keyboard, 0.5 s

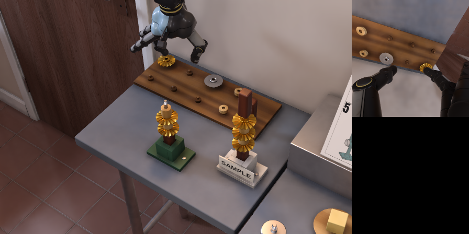R -50 970 1162, 5 98 17, -93 -2 38, 67, tips 0 -46 176, 30 125 157, 0 44 178, -30 123 158. Camera 1952, -4 73 69, 100 6 0

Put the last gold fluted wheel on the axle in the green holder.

> a38 f35 w71 k4 j1
